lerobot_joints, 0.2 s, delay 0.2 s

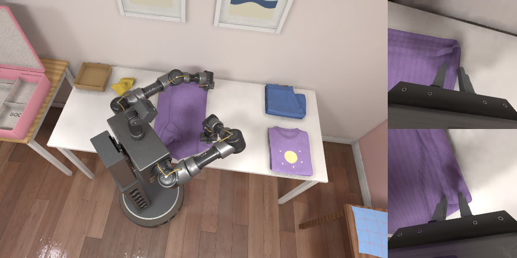R joints 106 12 -121 112 -59 5 -52, 460 -110 820, 0 0 -100, 85 -52 0, 26. L joints 94 5 -128 40 -66 7 -3, 744 276 818, 27 29 -92, 73 -68 0, 28. Torso joints 644. Base. Camera -94 -614 2344, 31 37 -88, 81 -59 4
{"right_j1.pos": 106.4, "right_j2.pos": 12.2, "right_j3.pos": -120.7, "right_j4.pos": 111.9, "right_j5.pos": -59.0, "right_j6.pos": 5.2, "right_j7.pos": -51.7, "right_grip.pos": 24, "left_j1.pos": 94.1, "left_j2.pos": 4.8, "left_j3.pos": -128.1, "left_j4.pos": 39.9, "left_j5.pos": -65.7, "left_j6.pos": 7.3, "left_j7.pos": -2.6, "left_grip.pos": 26, "t1.pos": 644.5, "forward.pos": 0.0, "left.pos": 0.0, "turn_left.pos": 0.0}

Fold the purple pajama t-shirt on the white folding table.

{"right_j1.pos": 106.3, "right_j2.pos": 12.2, "right_j3.pos": -120.8, "right_j4.pos": 111.8, "right_j5.pos": -59.0, "right_j6.pos": 5.2, "right_j7.pos": -51.8, "right_grip.pos": 15, "left_j1.pos": 93.8, "left_j2.pos": 4.5, "left_j3.pos": -128.3, "left_j4.pos": 39.4, "left_j5.pos": -65.6, "left_j6.pos": 7.4, "left_j7.pos": -2.7, "left_grip.pos": 16, "t1.pos": 644.4, "forward.pos": 0.1, "left.pos": 0.0, "turn_left.pos": 0.0}
